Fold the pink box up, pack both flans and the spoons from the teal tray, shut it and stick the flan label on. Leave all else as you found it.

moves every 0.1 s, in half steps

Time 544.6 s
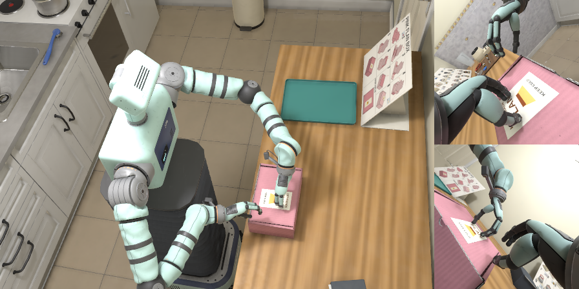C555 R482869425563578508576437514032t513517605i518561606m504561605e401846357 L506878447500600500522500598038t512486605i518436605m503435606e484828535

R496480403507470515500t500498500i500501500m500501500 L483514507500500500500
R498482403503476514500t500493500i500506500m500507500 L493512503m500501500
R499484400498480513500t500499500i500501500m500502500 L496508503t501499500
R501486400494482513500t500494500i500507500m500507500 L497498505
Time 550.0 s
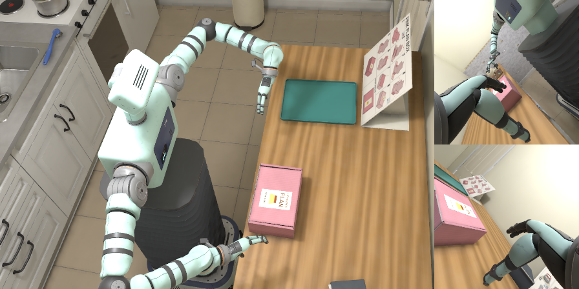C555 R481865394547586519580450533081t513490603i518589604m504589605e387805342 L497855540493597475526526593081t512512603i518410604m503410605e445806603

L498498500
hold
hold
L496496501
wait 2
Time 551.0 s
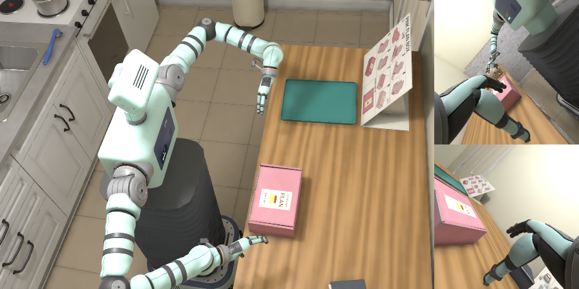C555 R481865394546587519580450532081t513490603i518589604m504589605e387805342 L497855540493597475526526593081t512512603i518410604m503410605e445806603

hold
hold
hold
hold
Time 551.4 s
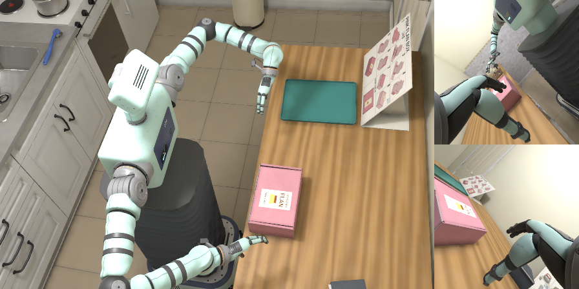C555 R481865394546586519580450532081t513490603i518589604m504589605e387805342 L497855540493597475526526593081t512512603i518410604m503410605e445806603

done
